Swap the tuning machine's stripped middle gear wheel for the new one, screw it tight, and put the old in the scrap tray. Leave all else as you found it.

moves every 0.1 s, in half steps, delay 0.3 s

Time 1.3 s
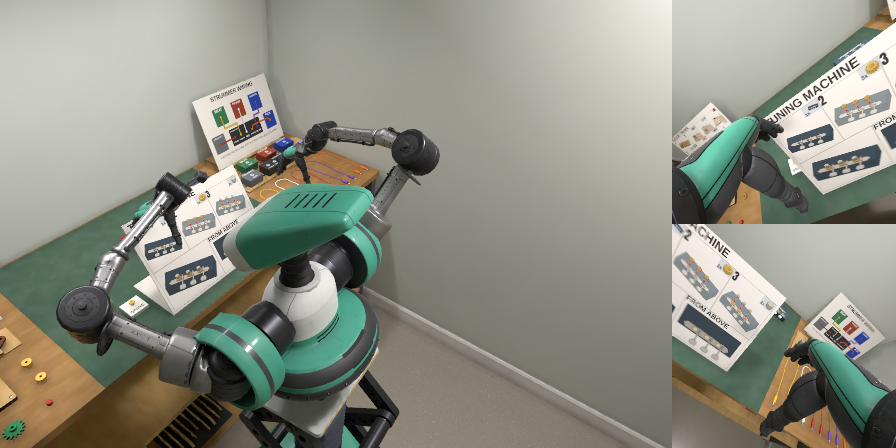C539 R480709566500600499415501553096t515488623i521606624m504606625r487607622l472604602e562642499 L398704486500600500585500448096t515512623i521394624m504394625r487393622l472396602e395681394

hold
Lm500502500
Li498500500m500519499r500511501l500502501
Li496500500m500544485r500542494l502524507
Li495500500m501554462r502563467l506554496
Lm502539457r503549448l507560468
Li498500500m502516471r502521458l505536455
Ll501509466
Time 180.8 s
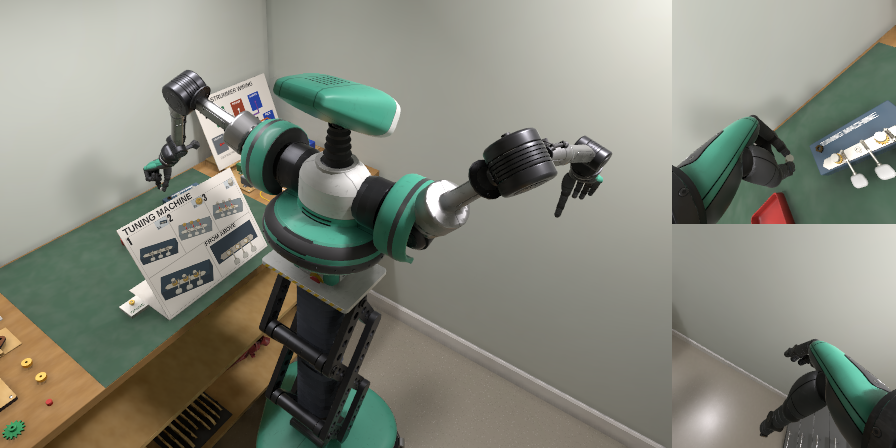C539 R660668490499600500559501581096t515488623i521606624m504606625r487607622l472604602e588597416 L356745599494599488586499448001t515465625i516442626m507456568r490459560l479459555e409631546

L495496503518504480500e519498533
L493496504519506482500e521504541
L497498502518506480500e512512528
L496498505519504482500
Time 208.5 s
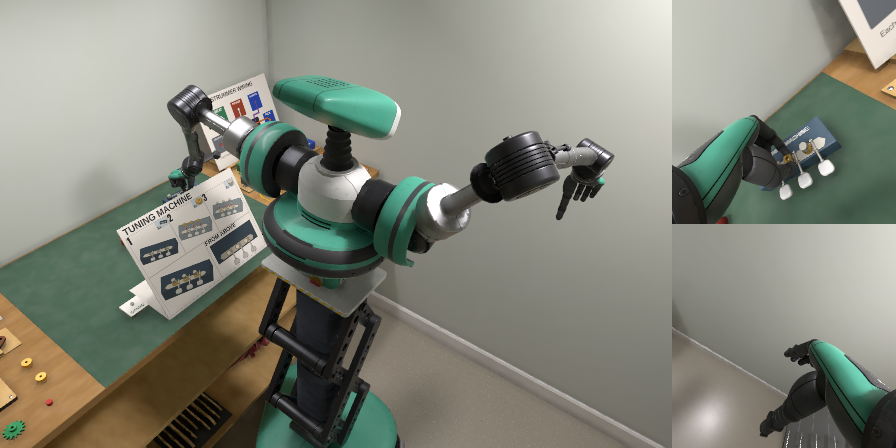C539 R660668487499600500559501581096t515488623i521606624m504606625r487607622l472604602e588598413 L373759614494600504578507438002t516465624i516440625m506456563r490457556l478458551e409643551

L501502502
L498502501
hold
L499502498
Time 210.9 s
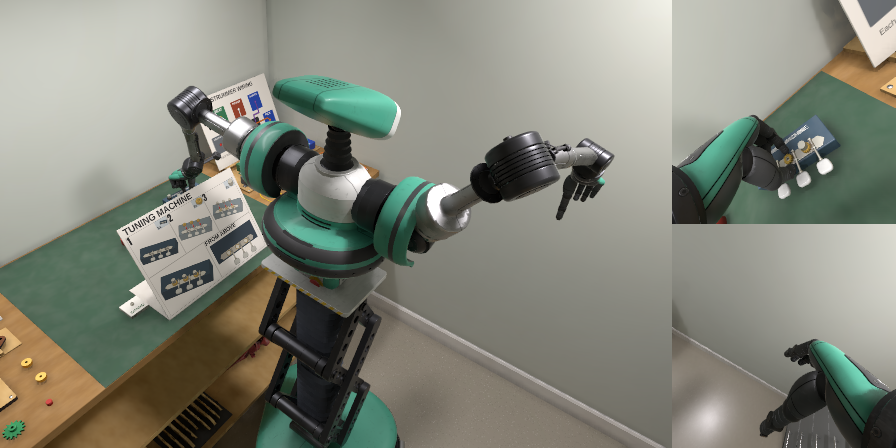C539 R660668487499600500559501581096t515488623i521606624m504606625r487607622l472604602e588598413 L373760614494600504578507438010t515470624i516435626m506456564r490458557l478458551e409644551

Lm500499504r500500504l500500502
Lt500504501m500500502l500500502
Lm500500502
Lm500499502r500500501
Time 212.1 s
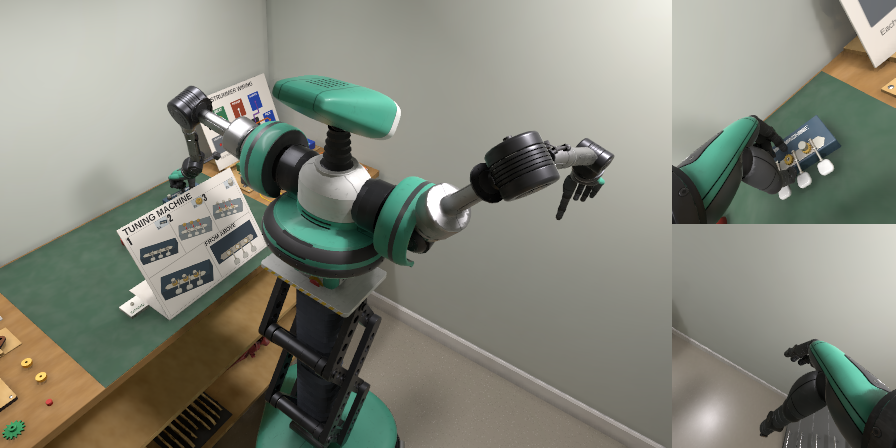C539 R660668487499600500559501581096t515488623i521606624m504606625r487607622l472604602e588598413 L373760614494600504578507438014t515474624i515431626m506456574r490460566l478461560e409644551

L502488499
L502466499
L489454493500496500500t500506501
L462458478500486500500t500499500
L444476468499476498500t500496500
L435488464498472497500
L443502470499478498500
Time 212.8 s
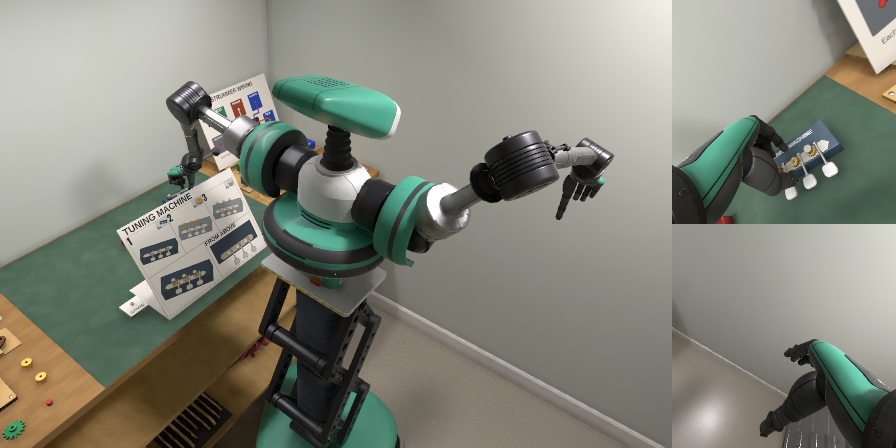C539 R660668487499600500559501581096t515488623i521606624m504606625r487607622l472604602e588597413 L372754613494600504579507439020t515479625i515431626m506456574r490460566l478461560e410639549

L467514482500488500500
L488518491500494500500
hold
hold
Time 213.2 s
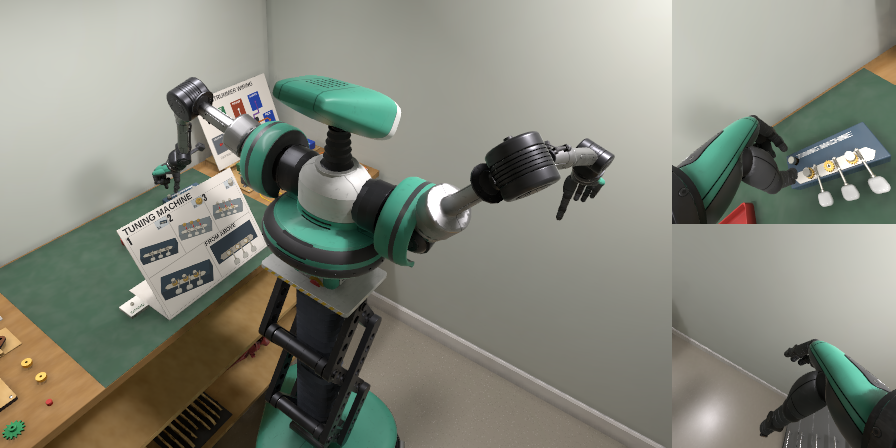C539 R660668487499600500559501581096t515488623i521606624m504606625r487607622l472604602e588598413 L359752606495600502588505454016t515475625i515431626m506456574r490460566l478461560e410639550

hold
hold
hold
L498508504t500498500i500502500
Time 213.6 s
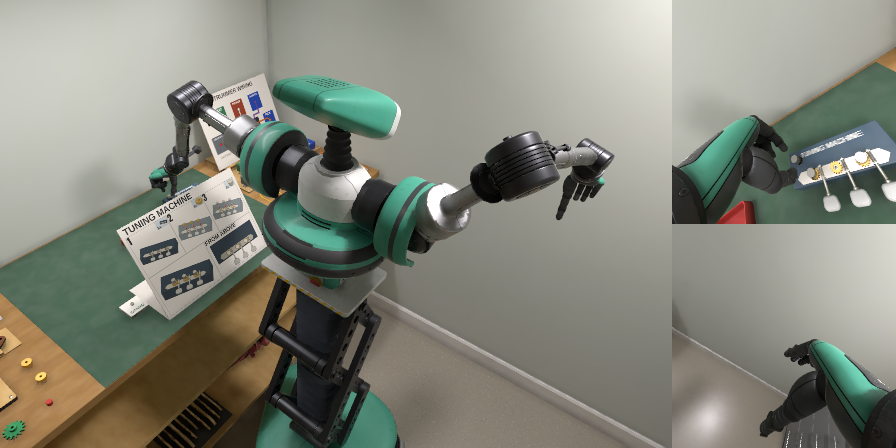C539 R660668487499600500559501581096t515488623i521606624m504606625r487607622l472604602e588598413 L359754605495600502589505455016t515475625i515431626m506456574r490460566l478461560e410640550

L496514505t500494499i501506499m500500499r500500499l501500499
L498516504t500497500i500503500m500501500r499500500l501500500
L499516503t500497499i500503499m500501500
L501516502t501493498i501507498m500500499r500500498l500499498
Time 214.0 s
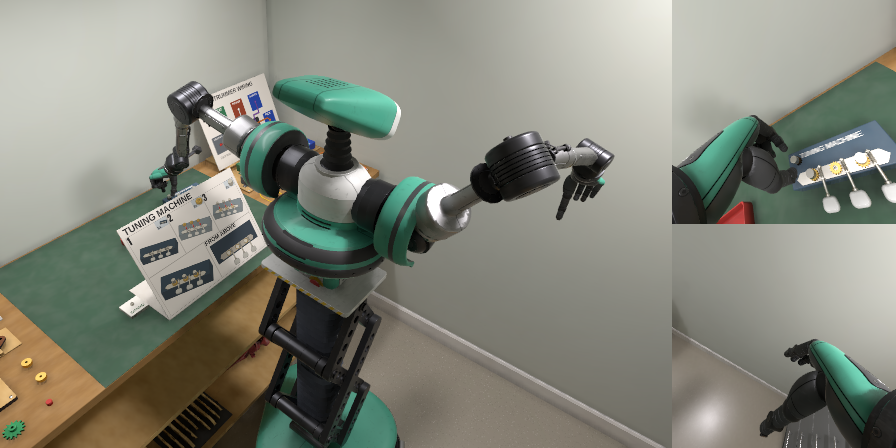C539 R660668487499600500559501581096t515488623i521606624m504606625r487607622l472604602e588598413 L358755606495600502589505455012t515473625i515434625m506456574r490460566l479461560e410641551

L500514500t500498500i500502500m500499500r501500500l500499500
Lt500495499i501505499m500499499r500500499l500500499
Lt500491498i501509498m500500497r500500497l500500497
Lt499503501i499497501m500500501r500500501l500500501
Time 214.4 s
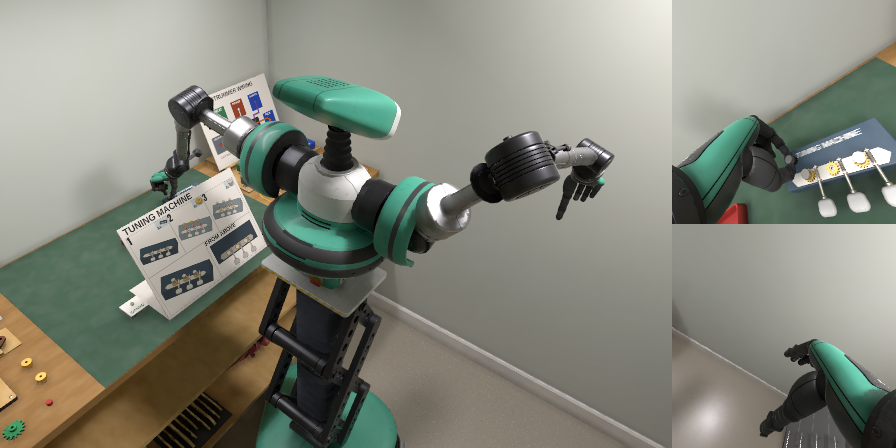C539 R660668487499600500559501581096t515488623i521606624m504606625r487607622l472604602e588598413 L358759606495600502589505455004t516467623i516439624m506457573r490460565l479461559e410644551

Lt500506501i499494501l500500502
Lt500506501i499494501r500500502l500500502
Lt500503500i500498500
Lt500497500i500502500
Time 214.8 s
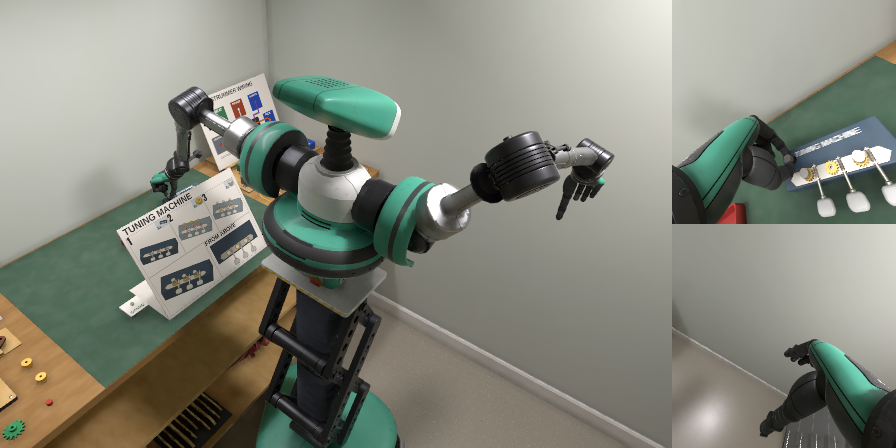C539 R660668487499600500559501581096t515488623i521606624m504606625r487607622l472604602e588598413 L358759606495600502589505455004t515467624i516439625m507457573r490460565l479461558e410644551

Lt500494500i500504500
Lt500495500i500504500
Lt500496500i501504500
Lt500496500i501504500
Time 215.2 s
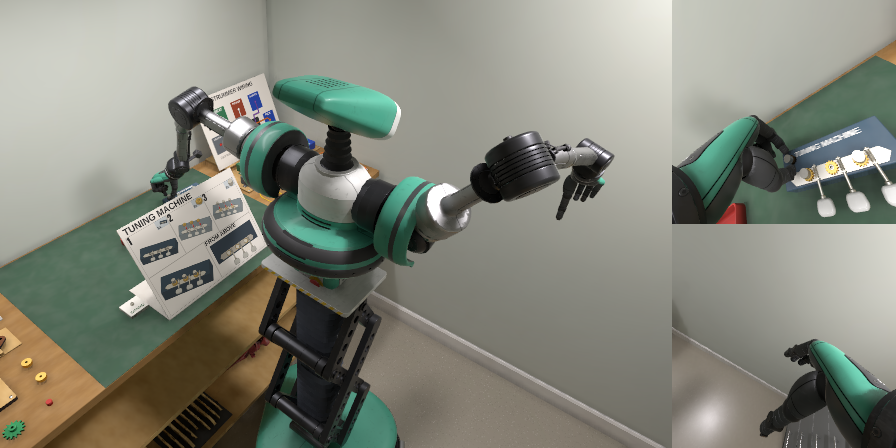C539 R660668487499600500559501581096t515488623i521606624m504606625r487607622l472604602e588598413 L358759606495600502589505455007t515469624i515437625m507456574r490460566l478461559e410644551

Lt500499500i500501500
Lt500496499i500504499m500500499
Lt501493497i501507497m500500497r500500497l501500497
hold
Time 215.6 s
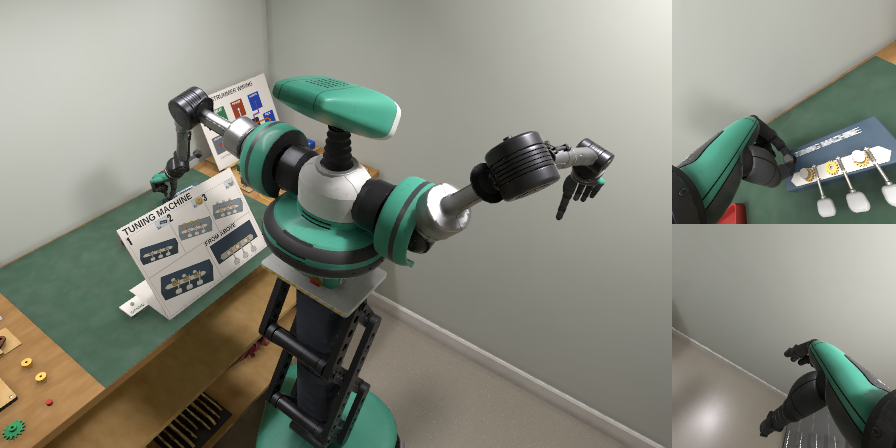C539 R660668487499600500559501581096t515488623i521606624m504606625r487607622l472604602e588598413 L358759606495600502589505455002t515465625i516440626m506456574r490460566l478461559e410644551

Lt501492498i501507498m500500497r500500497
Lm500500497r500500497l500500498
Lm500500497r500500497l500500498
Lm500500497r500500497l500499498
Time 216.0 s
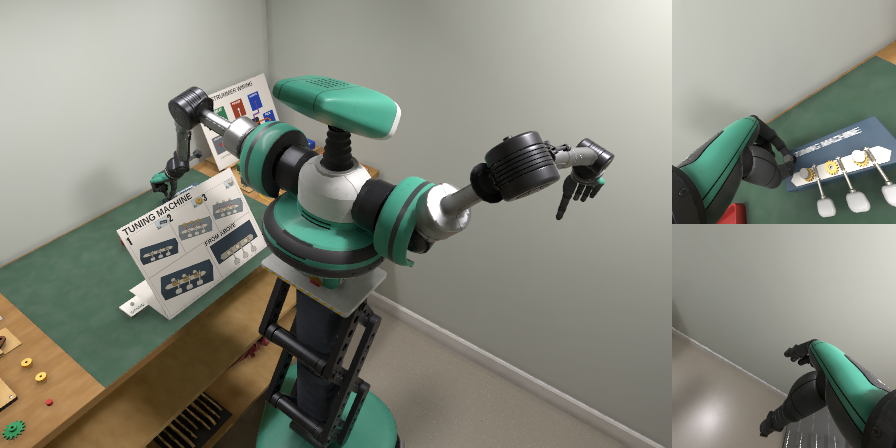C539 R660668487499600500559501581096t515488623i521606624m504606625r487607622l472604602e588598413 L358759606495600502589505455001t515465624i516441625m507456572r490460563l479461557e410644551

hold
Li501508498m500500497r500499498l500499498
hold
hold
Lm500500499r499499499
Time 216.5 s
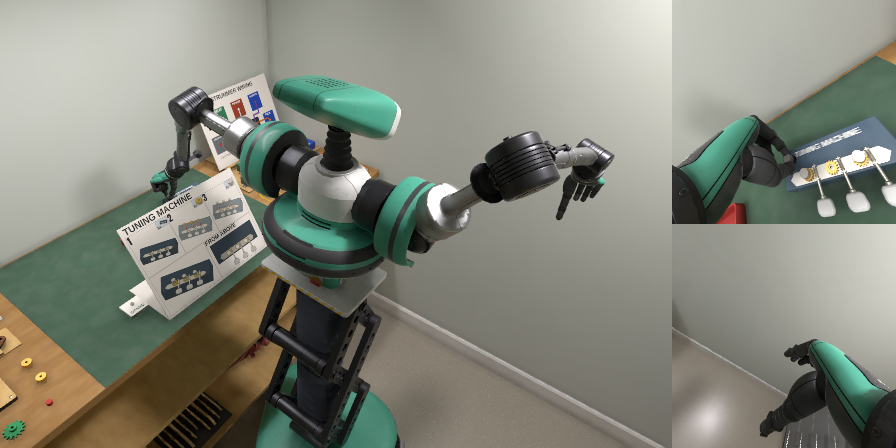C539 R660668487499600500559501581096t515488623i521606624m504606625r487607622l472604602e588598413 L358759606495600502589505455001t515464624i516441625m507456567r490460559l479460554e410644551

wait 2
L500494500
L502488499
L500486500
L500486500
